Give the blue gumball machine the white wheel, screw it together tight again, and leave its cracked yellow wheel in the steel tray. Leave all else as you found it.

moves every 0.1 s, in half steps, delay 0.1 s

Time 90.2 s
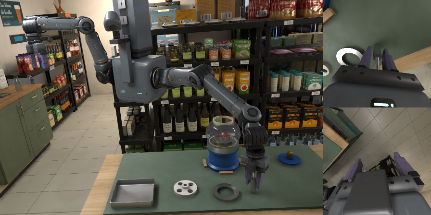C520 R329558592500600500414500552094e386507641 L582670458500600500576500435033e541571523

L500454500
L499426499
L500410500500500500516
L500402503
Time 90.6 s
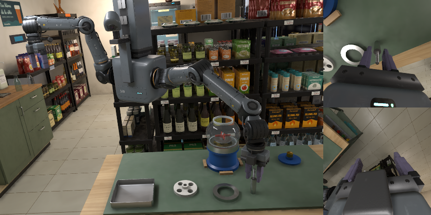C520 R329558592500600500414500552094e386507641 L582661458501600500576499435033e540564525

L496406510
L490416531
L483424553e463422528
L478426567
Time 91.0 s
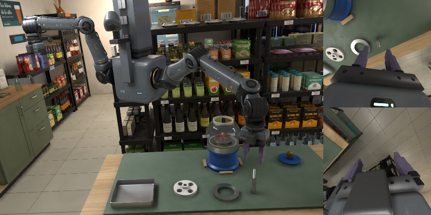C520 R329558592500600500414500552094e386507641 L581640461501600499576499435049e537549530

L477426572
L477426572
L475428573
L474440577
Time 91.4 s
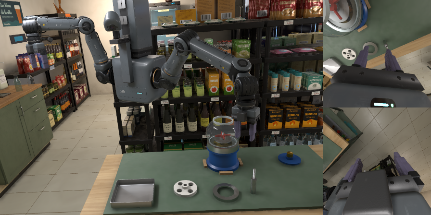C520 R329558592500600500414500552094e386507641 L576621478501600499576499435049e524528542

L472452583
L469458589
L468460590
L470476584
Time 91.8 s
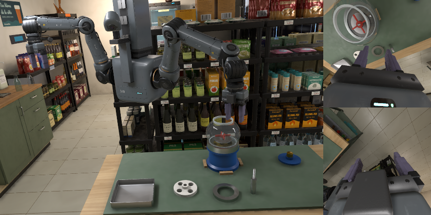C520 R329558592500600500414500552094e386507641 L570610497501600499576499435049e511517553

L476500576
L479532560
L486554541
L494558521
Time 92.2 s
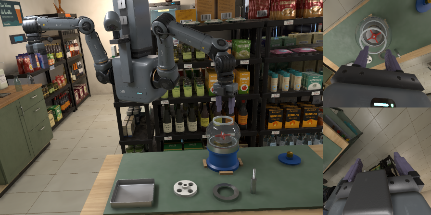C520 R329558592500600500414500552094e386507641 L564613512500600499576499435049e502515556

L497550506
L500536500
L500522500
L500512500
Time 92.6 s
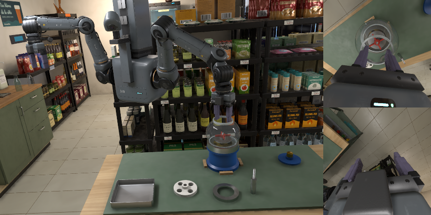C520 R329558592500600500414500552094e386507641 L564623514501600500576500435049e503518551

L500508500500500500522
L500504500500496500500
L499500499500494500519
L499500499500498500500
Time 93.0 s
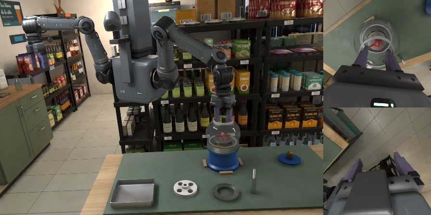C520 R329558592500600500414500552094e386507641 L564624514501600500577499436049e503518551

L500500500500504500500
L500500500500506500500
hold
hold
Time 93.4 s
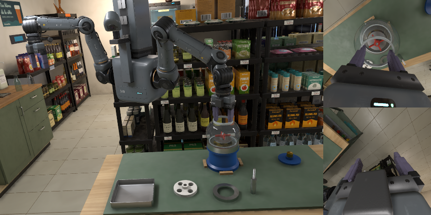C520 R329558592500600500414500552094e386507641 L564624513501600500576499435063e503518551

hold
hold
L500478500
L500454500
L501426499
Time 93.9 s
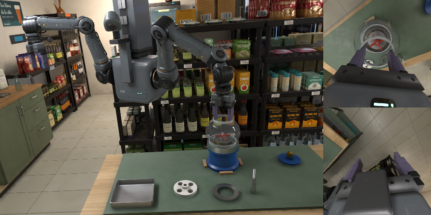C520 R329558592500600500414500552094e386507641 L564621513500600500576500435063e503518552

L500408500
L486410500
L468426502
L446458505e454492526
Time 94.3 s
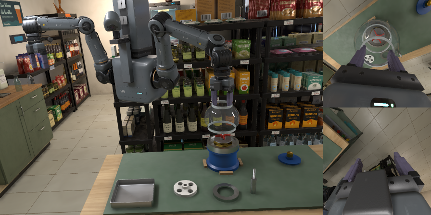C520 R329558592500600500414500552094e386507641 L560601514501600500576499435063e498511564

L429488505e438502513
L414516507
L405536507
L403546507
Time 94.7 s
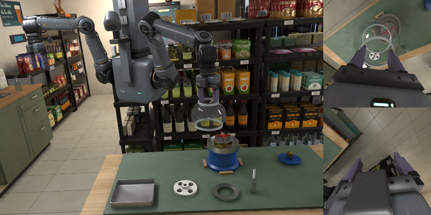C520 R329558592500600500414500552094e386507641 L545602515501600500576499435063e487512566

L405546507
L411552507
L420558507
L429566505e470514502
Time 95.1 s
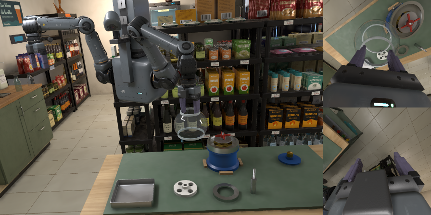C520 R329558592500600500414500552094e386507641 L525613516501600500576499435063e473515569

L438572505e480514495
L455578504e482522475
L473584502e486528457
L487592502
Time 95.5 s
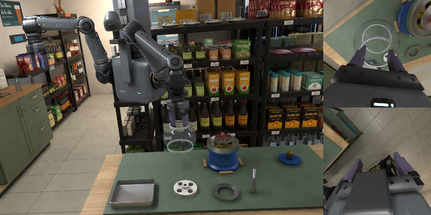C520 R329558592500600500414500552094e386507641 L513630517501600500576499435063e467520567

L496594502
L500578500
L500554500
L500534500
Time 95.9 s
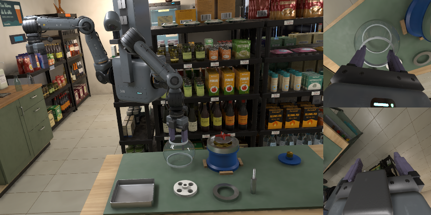C520 R329558592500600500414500552094e386507641 L512649517501600500576500435063e466528553

L500520500e494518483
L499510499e493514490
L501504499500500500490
L500502500500504500490
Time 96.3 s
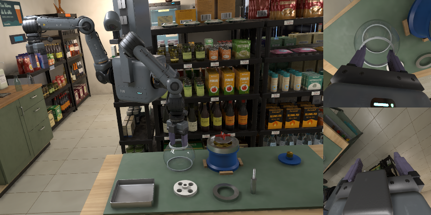C520 R329558592500600500414500552094e386507641 L512653517500600500576500435062e465532549

L500502500500506500490
L500502500500504500490
L500500500500502500496
hold
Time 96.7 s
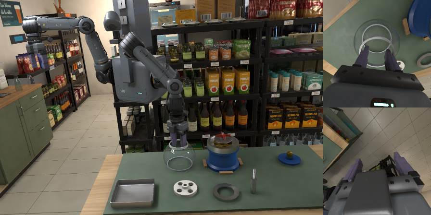C520 R329558592500600500414500552094e386507641 L512654517501600500574499433047e465533549

hold
hold
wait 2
L500478500
L503456500500500500540
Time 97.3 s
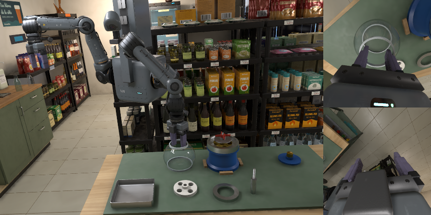C520 R329558592500600500414500552094e386507641 L511654517500600500574499433048e465533549

L510438498500500500540
L521430498500500500532
L548440496
L575454493
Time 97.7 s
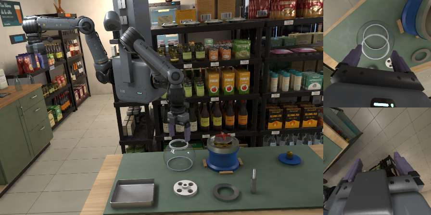C520 R329558592500600500414500552094e386507641 L514641517501600500574499433091e465526556

L592462493
L597464493e567482478
L600464492e571484479
L602464491e570490481
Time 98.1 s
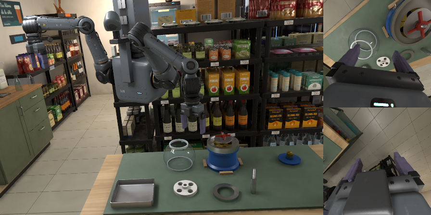C520 R329558592500600500414500552094e386507641 L533632516500600500574500433094e477522553

L597468493
L592476493
L579504495
L565532495
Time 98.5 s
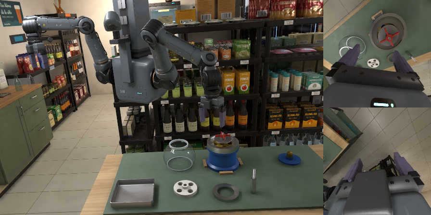C520 R329558592500600500414500552094e386507641 L554625514500600500574500433094e493520549

L541560497
L518576498
L504570498
L500552500500500500500
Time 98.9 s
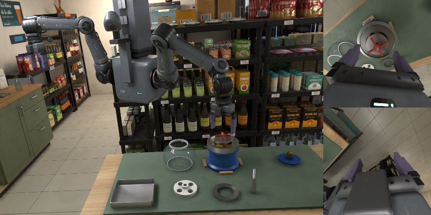C520 R329558592500600500414500552094e386507641 L564637513500600500574500433094e503527540

L500534500
L500520500
L499510499
L500508500500500500474
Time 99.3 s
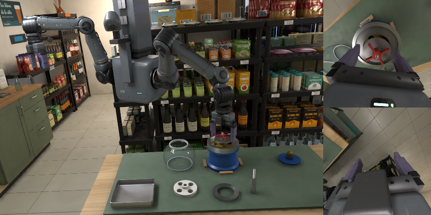C520 R329558592500600500414500552094e386507641 L564645513500600500574500433094e505531536

L500504500500504500500
L500500500500508500500
hold
L500500500
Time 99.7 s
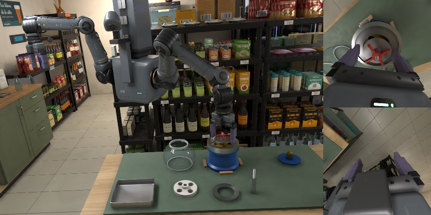C520 R329558592500600500414500552094e386507641 L564646513500600500572500430093e505531535

hold
hold
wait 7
L500480500
L500456500
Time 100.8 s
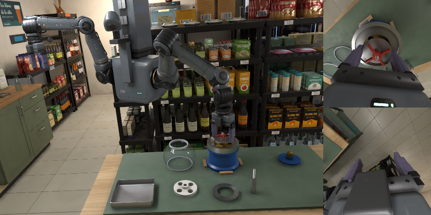C520 R329558592500600500414500552094e386507641 L564646513500600500571500430079e505531535

L501428499
L507414501
L526422510e505466538
L546444518e525476526
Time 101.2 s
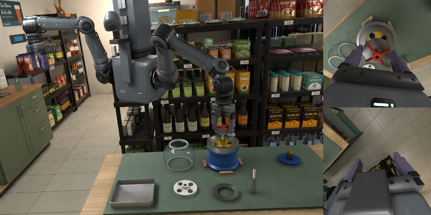C520 R329558592500600500414500552094e386507641 L565632514500600500571500430079e502525542

L560480524
L567512525
L573542527
L575562529
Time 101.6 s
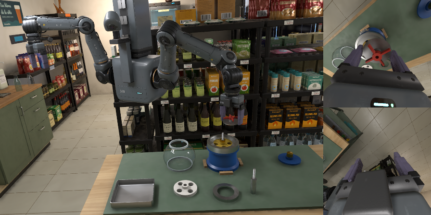C520 R329558592500600500414500552094e386507641 L577627518500600500571500430079e510523544

L576572530
L575572529
L569570526
L560572524
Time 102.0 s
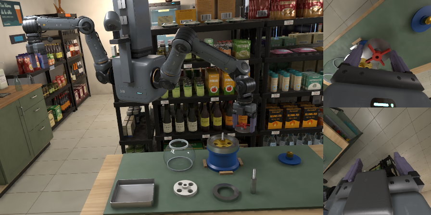C520 R329558592500600500414500552094e386507641 L595644526500600500571500430079e532535537

L550582520
L541592514
L537596513
L534592513
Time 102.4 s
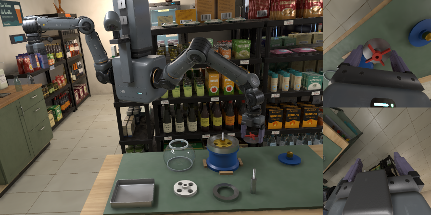C520 R329558592500600500414500552094e386507641 L605660529500600500571500430079e543545536

L526572510
L519550506
L511532502
L506520503
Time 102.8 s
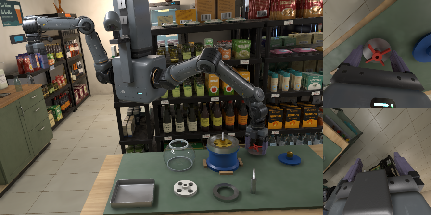C520 R329558592500600500414500552094e386507641 L611677532500600500572500430079e554557536

L503510500
L503506500500500500515
hold
hold
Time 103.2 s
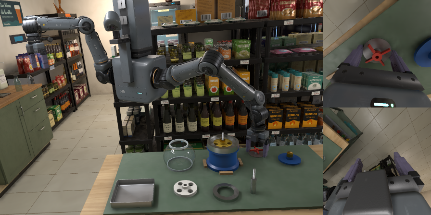C520 R329558592500600500414500552094e386507641 L612680532500600500571500430079e555558536

hold
hold
hold
hold
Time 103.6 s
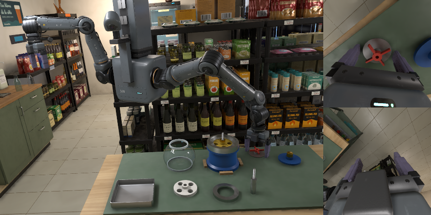C520 R329558592500600500414500552094e386507641 L612680532500600500571500430094e555558536

hold
L500482500
L500458500500500500461
L497436497
L490422496
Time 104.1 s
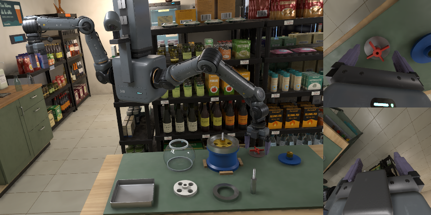C520 R329558592500600500414500552094e386507641 L612674532500600500572500430094e553556536

L470420488
L450424480
L437426477
L433424475
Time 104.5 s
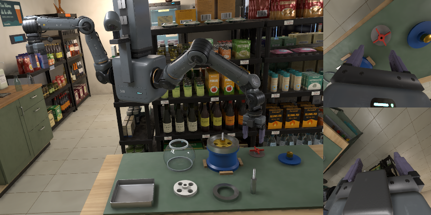C520 R329558592500600500414500552094e386507641 L602654528501600500571499430058e538541536

L431424474
L433424472
L434424474
L433426475
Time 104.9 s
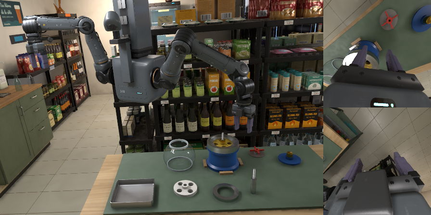C520 R329558592500600500414500552094e386507641 L587637522501600500572499430055e520530539

L433432475
L434442474
L434470474
L436502475
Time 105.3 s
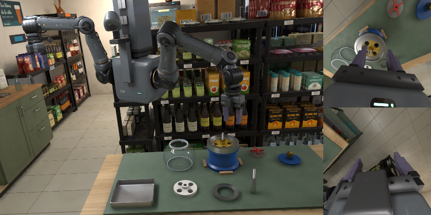C520 R329558592500600500414500552094e386507641 L574625517501600500571499430055e509524543

L447536480
L466562487e492520479
L484582493e512530467
L494588497e519538460
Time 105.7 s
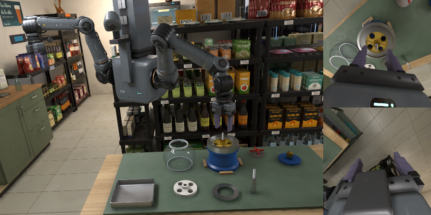C520 R329558592500600500414500552094e386507641 L564635514500600500571500430055e502525542

L500572500e519534465
L500552500e513526477
L500532500e508516486
L501520501e505510491
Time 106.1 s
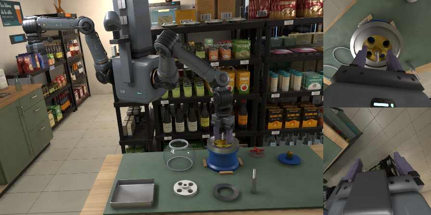C520 R329559592500600500414500552094e386507641 L564649513500600500572500430055e506533534

L501510499
L500506500500500500523
L500502500500496500500
L500502500500494500520
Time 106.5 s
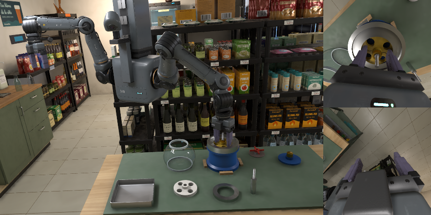C520 R329558592500600500414500552094e386507641 L564652513500600500572500430055e507534533

L500500500500498500500
L500500500500504500500
L500500500500506500500
hold
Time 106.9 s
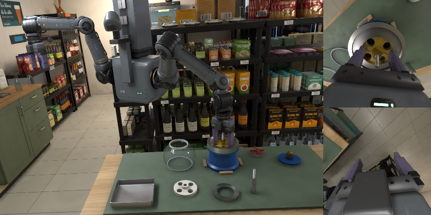C520 R329558592500600500414500552094e386507642 L564652513500600500572500430068e507534533

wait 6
L500496500
L500478500
L500456500
L499426499
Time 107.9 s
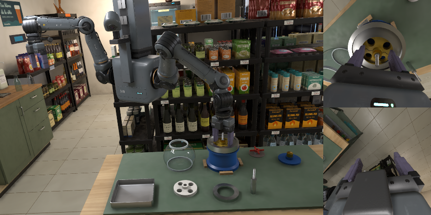C520 R329558592500600500414500552094e386507642 L564650514500600500571500430068e506533534

L501404499
L507400496
L517412491
L533436479
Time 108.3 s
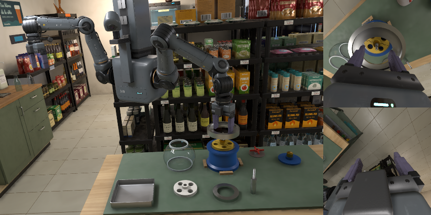C520 R329558592500600500414500552094e386507642 L564631513500600500571500430068e502525542

L554464469
L568502460
L572532455
L576550454
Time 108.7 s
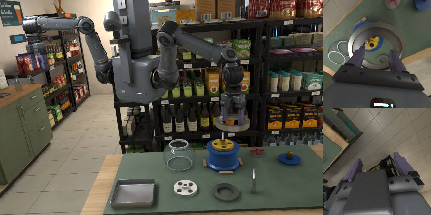C520 R329558592500600500414500552094e386507642 L577624506500600501571500430068e516526541

L579558454
L576566454
L573572454
L574572457
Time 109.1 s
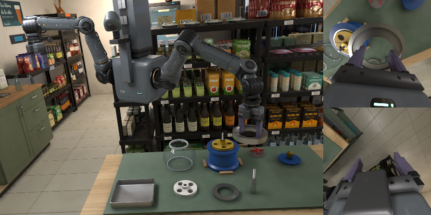C520 R329558592500600500414500552094e386507642 L594637495500600501571501430068e535540535

L568572460
L550574470
L531578482
L515588490
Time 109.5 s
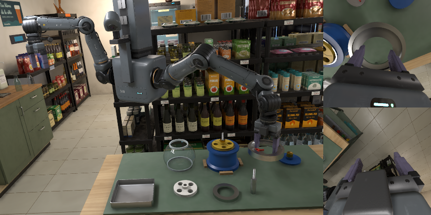C520 R329558592500600500414500552094e386507642 L606651489500600501571501430068e547552534

L505596494
L501584499
L500560500
L501536499
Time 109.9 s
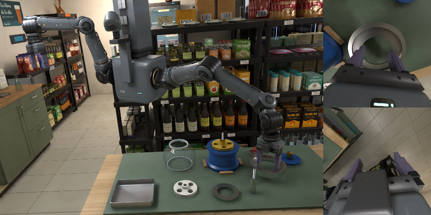C520 R329558592500600500414500552094e386507642 L608670487500600501571501430068e552565531

L500522500
L499512499
L499506499500500500490
L500502500500504500490
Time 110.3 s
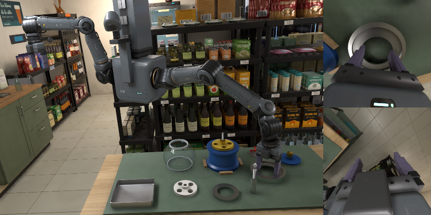C520 R329558592500600500414500552094e386507642 L608676487500600500571500430068e553569531

L500502500500506500490
L500502500500504500500
hold
hold
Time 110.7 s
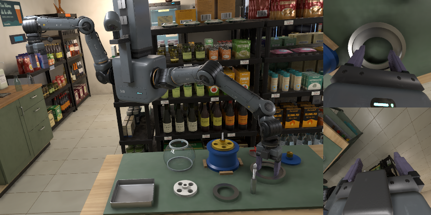C520 R329558592500600500414500552094e386507641 L608677487500600500569500428068e553569530

hold
L500500500500502500494
L500498500500500500497
L500500500500500500500
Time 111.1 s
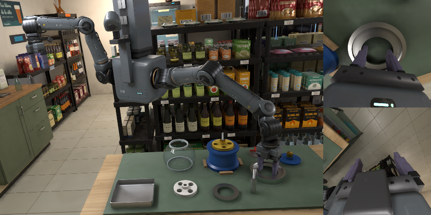C520 R329558592500600500414500552094e386507642 L608677487500600500569500427054e553569530

hold
hold
L500480500
L500460500500500500485
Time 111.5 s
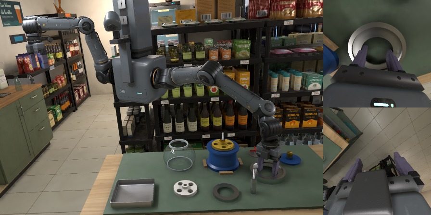C520 R329558592500600500414500552094e386507642 L608677487500600500569500427055e553569530

L494440503
L483430512
L468420517
L454418526
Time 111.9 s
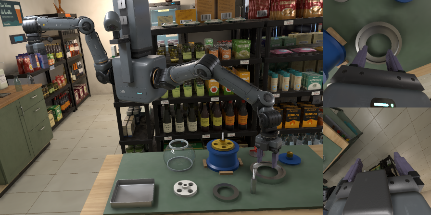C520 R329558592500600500414500552094e386507642 L606663489501600500569499427054e546555531

L446420531
L440426537
L436428539
L436428539
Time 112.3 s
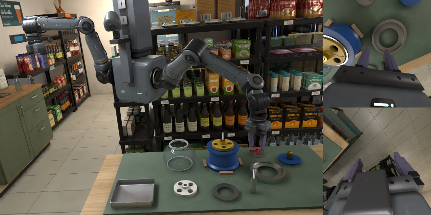C520 R329558592500600500414500552094e386507641 L595647495501600499569499428040e535542533

L436430539
L435432537
L436438536
L439450536
